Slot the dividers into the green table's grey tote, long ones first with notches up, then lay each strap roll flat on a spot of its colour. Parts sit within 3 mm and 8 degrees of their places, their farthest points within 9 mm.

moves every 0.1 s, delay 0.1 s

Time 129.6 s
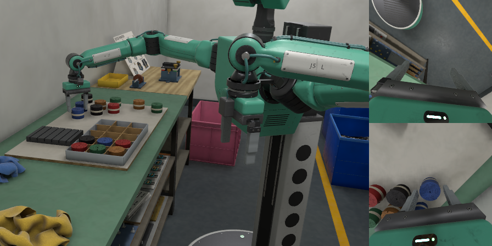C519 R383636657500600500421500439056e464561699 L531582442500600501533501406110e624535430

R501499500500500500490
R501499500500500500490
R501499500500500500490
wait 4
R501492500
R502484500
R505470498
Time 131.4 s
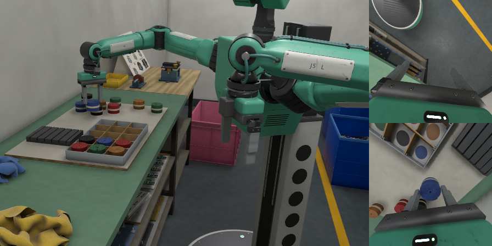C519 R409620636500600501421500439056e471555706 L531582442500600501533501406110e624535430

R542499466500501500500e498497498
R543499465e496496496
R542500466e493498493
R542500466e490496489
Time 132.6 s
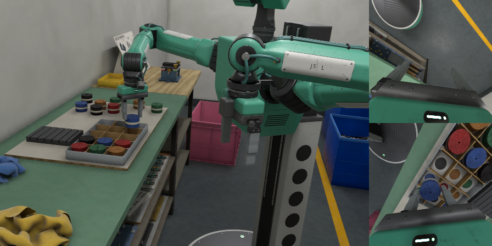C519 R454622601499600500420500439056e460553693 L531582441500600501533501406110e624535430

hold
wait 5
R500500502
hold
hold
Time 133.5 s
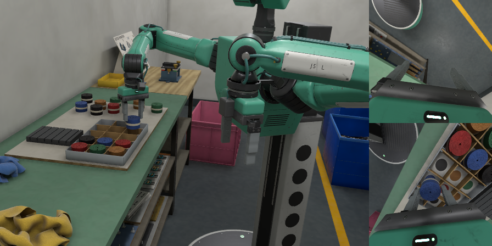C519 R454622601499600500420500439056e460553693 L531582441500600501533501406110e624535430

hold
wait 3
R502503500e499497499
R502508500
R502513500
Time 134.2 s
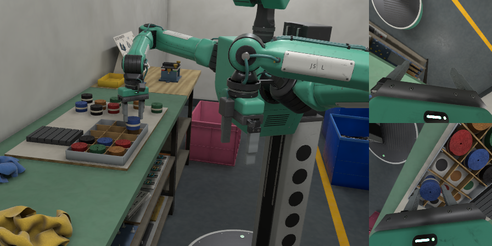C519 R454624601499600500421500439056e460553692 L532582442500600501533501406110e624535430

R501517500
R501518501
R501516501
R501511501
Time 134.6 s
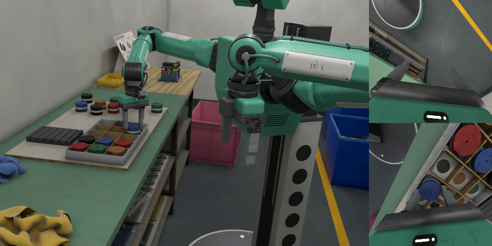C519 R454632601500600500421500439056e459556691 L531582442500600501533501406110e624535430

R501507501
R500504501
R500502500
R501501500
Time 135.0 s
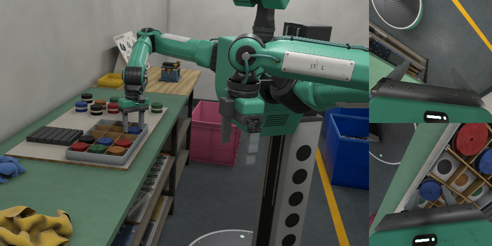C519 R454634600500600500421500439056e458557691 L531582442500600501533501406110e624535430

R501500501500500500513
R501500501
hold
hold
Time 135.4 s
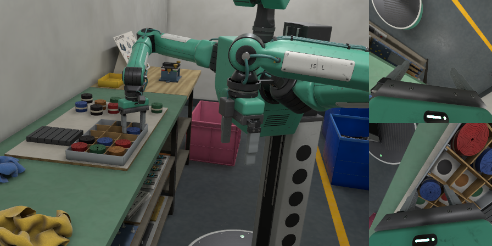C519 R454634600500600500421500439069e458557691 L531582441500600501533501406110e624535430

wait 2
R501492501
R499484503
R490479515
R481481529
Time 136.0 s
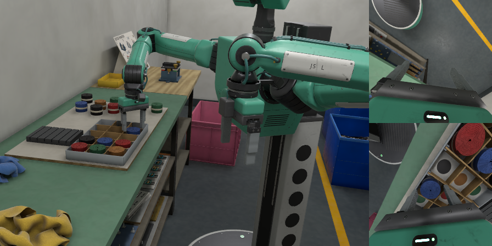C519 R453630601500600500421500439069e461556694 L531582441500600501533501406110e624535430

R474487540e525496529
R470494545
R468498546
R469500545
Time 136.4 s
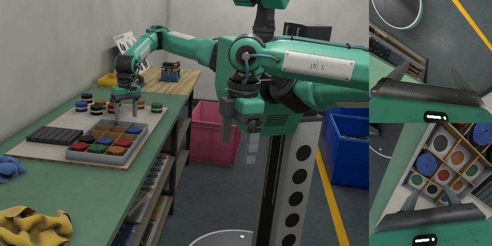C519 R441626618500600500421500439069e472556707 L532582442500600501533501406110e624535430

R468500546
R468500546500500500500
R468499546e516501513
R469499546e512501509
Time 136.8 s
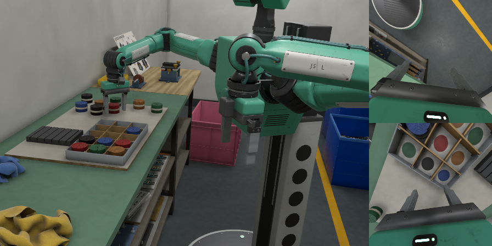C519 R427626637500600500421500439069e480558714 L531582442500600501533501406110e624535430

R469499546e510500507
R469500545
R469499544
R470500544501499500500
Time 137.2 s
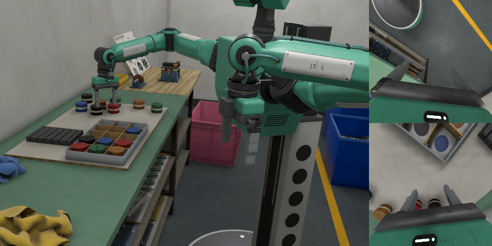C519 R413626656501600500421500439069e483559716 L531582442500600501533501406110e624535430

R473501540
R478502532
R486504521
R493506511
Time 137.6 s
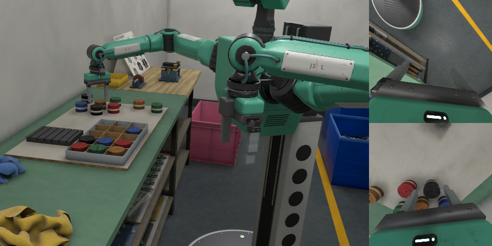C519 R402627672501600500421501438069e483559716 L531582442500600501533501406110e624535430

R498504504
hold
hold
hold
hold
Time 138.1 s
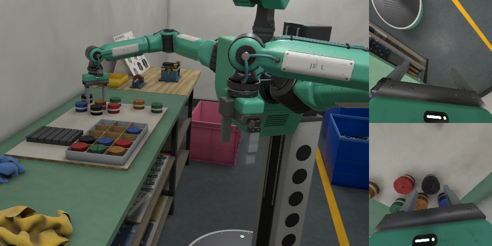C519 R401629673501600501421501438069e482560716 L531582442500600501533501406110e624535430

hold
R501498499
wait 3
R501504499
R502508499500500501500
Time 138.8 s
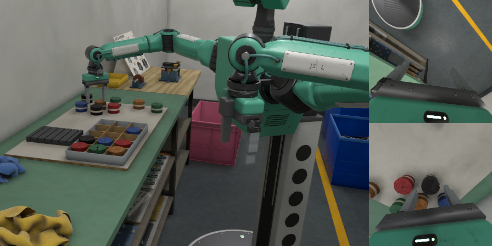C519 R401628673501600501421501438069e482560716 L531582442500600501533501406110e624535430

R501511499
R501512500
R501510500
R501507500
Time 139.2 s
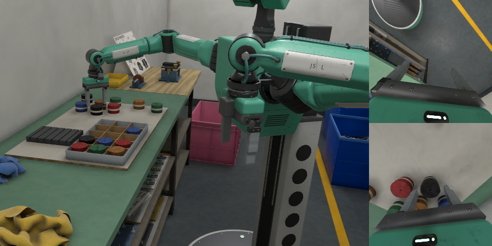C519 R401634673500600501421501438069e482561715 L531582442500600501533501406110e624535430

R501503500
R501501500
R501500500
R501500500500500500460
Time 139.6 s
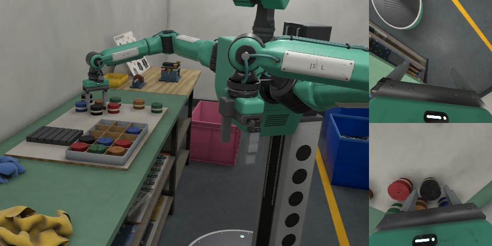C519 R401635673500600501421500438069e482561715 L531582442500600501533501406110e624535430

R501499500500500500460
R501499500500500500460
R501499500500500500490
R501499500500500500490
R501499500500500500490
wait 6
R501492500
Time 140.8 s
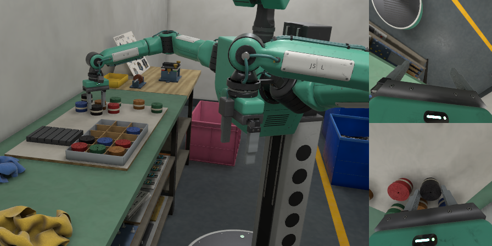C519 R401636673500600501421501438056e482561715 L531582442500600501533501406110e624535430

R501483500
R503470496e502492501
R506462490e504490502
R514468476e501491500
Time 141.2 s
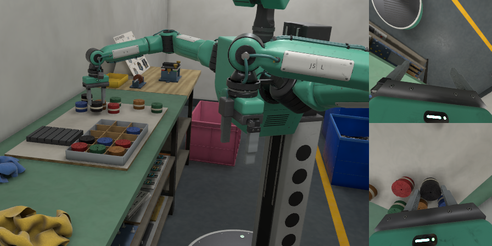C519 R401627671500600501421500438056e483558716 L531582442500600501533501406110e624535430

R522480463
R526490455
R527496452499500500500
R527500453
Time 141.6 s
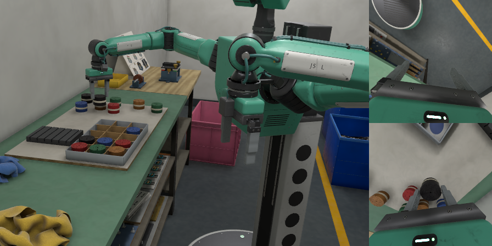C519 R410619656500600501421500439056e482557715 L531582442500600501533501406110e624535430

R526500454
R526499453e484494487
R527499452e482493485
R527499453e480494482
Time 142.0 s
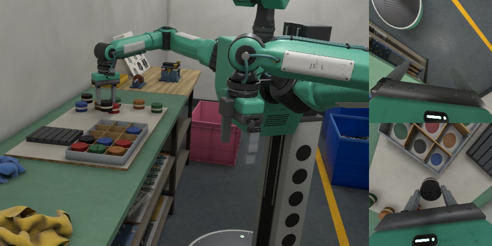C519 R422620636499600501421500439056e476555710 L531582442500600501533501406110e624535430

R527499454500501499500e478494479
R526499454e477493477
R526499454e476494474
R527499453499500500500e475494470
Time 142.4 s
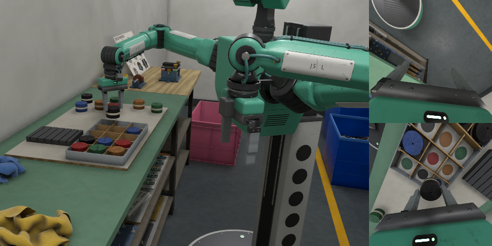C519 R433620616500600501421500439056e466552700 L531582442500600501533501406110e624535430

R527499454e475493467
R526499454
R525500455
R522501461
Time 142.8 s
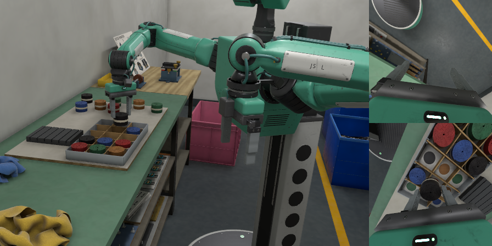C519 R444620596500600500420500439056e456550685 L532582442500600501533501406110e624535430

R518503470
R512505481
R507505491
R503503497
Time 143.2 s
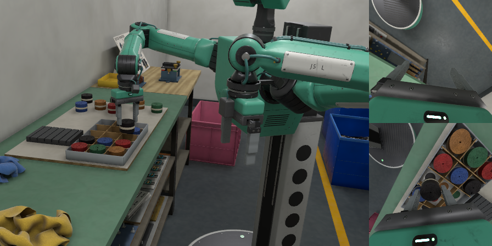C519 R451622584500600500421500439056e451550676 L531582441500600501533501406110e624535430

hold
hold
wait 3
R500500502
R500500503
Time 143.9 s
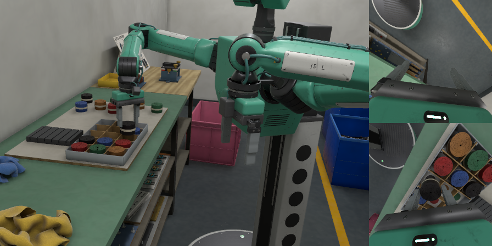C519 R451622584500600500421500439056e451551676 L532582441500600501533501406110e624535430

hold
R501499501
hold
hold
hold
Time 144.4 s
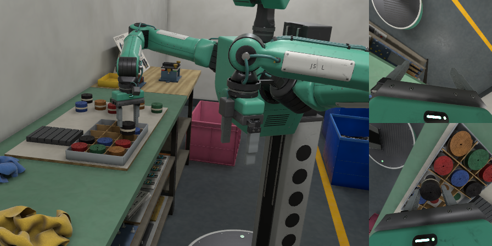C519 R451622584500600500421500439056e451551676 L531582441500600501533501406110e624535430

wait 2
R501503501
R502508500
R502514500e498503496
R501517500
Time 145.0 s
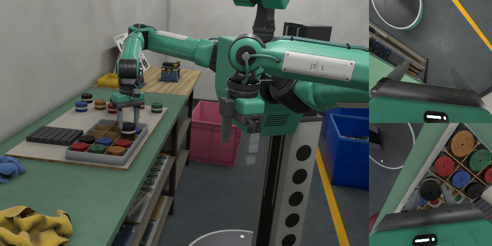C519 R452626584500600500421500439056e450552675 L531582441500600501533501406110e624535430

R501517500
R501516501
R501512501
R500508501
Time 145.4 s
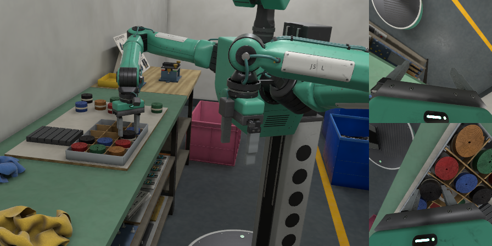C519 R452633584500600500421500439056e449555674 L531582441500600501533501406110e624536430

R501504501
R501502501
R501501501
R501500501500500501514
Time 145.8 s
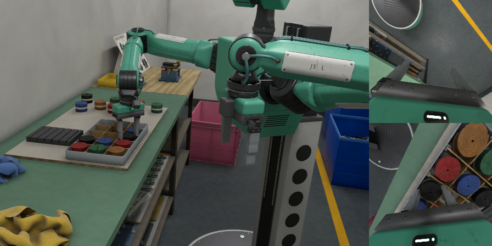C519 R452634584500600500421500439056e449556674 L532582441500600501533501406110e624536430

hold
R500500501500500500500
hold
hold
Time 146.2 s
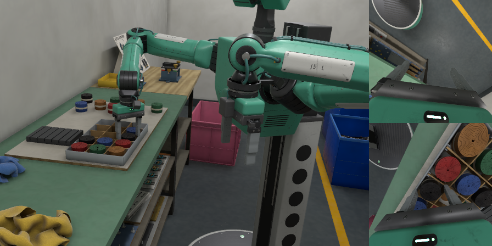C519 R452635584500600500421500439070e449556674 L532582441500600501533501406110e624536430

R501499501
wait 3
R501492501
R500484504
R495479519
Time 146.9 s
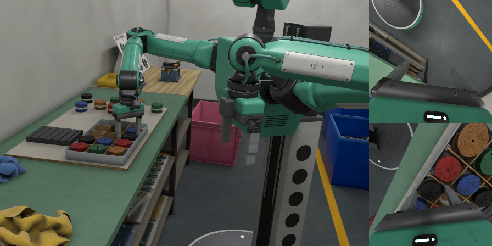C519 R452632584499600500421500439070e450554675 L531582441500600501533501406110e624536430

R490480535
R486487548e526496544
R484495553e529501544
R483499555e532506544
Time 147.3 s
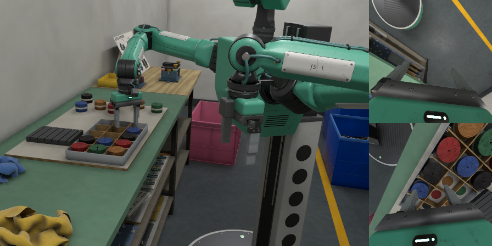C519 R447626599499600500421499439070e460553693 L532582442500600501533501406110e624535430

R483500555e534505541
R484500556
R484499554
R484499554501500500500
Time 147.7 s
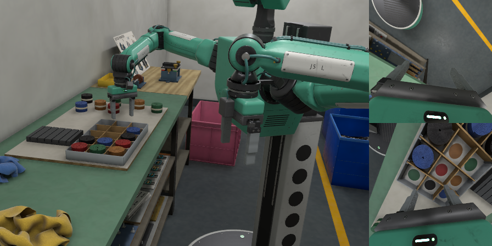C519 R439626622500600500421500439070e475556710 L531582442500600501533501406110e624536430

R484500555
R483500555
R483499555
R484499554
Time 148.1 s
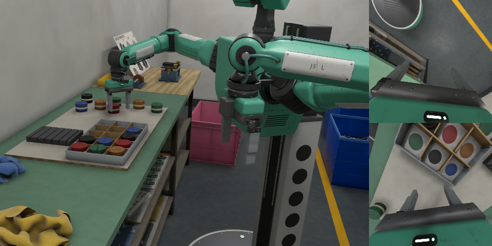C519 R431626645500600500421500439070e489560720 L531582442500600501533501406110e624536430

R484500554
R484500554
R484499552
R486501547
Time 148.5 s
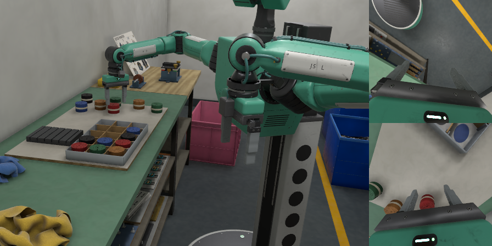C519 R424626668500600500421500439070e498563725 L531582442500600501533501406110e624536430

R489503539
R493504525
R496504513
R499503505
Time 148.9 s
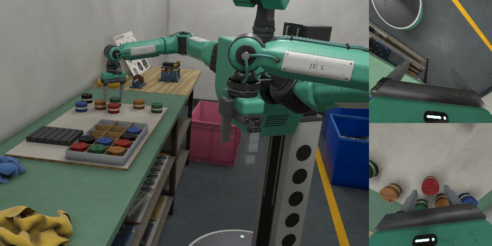C519 R419628683500600500421500439070e501563726 L531582442500600501533501406110e624536430

hold
hold
R501499500500499500500
hold
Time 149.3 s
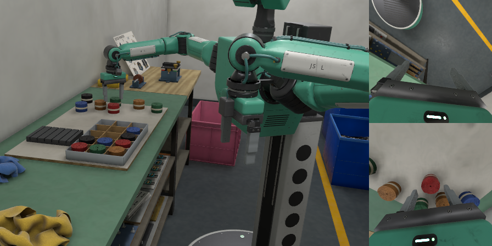C519 R419629683500600501421501439070e501563726 L531582442500600501533501406110e624536430

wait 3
R501499499
R501499498
hold
hold
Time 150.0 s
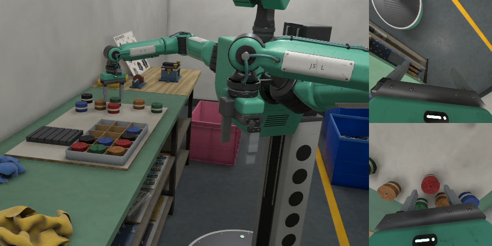C519 R419629683500600501421501439070e500563726 L531582442500600501533501406110e624536430

hold
R501503499
R501507499
R501511499
R500512500
